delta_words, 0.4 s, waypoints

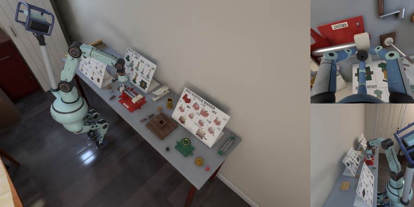R -300 1249 1280, 1 100 0, -4 0 100, 37, tips 0 -26 146, 23 13 147, -23 13 146. Base. Camera 1396, -1 76 65, 100 2 0

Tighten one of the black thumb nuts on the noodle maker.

R right 0 ccw 51 close 12t500506500i493496499m506497499 B500500500
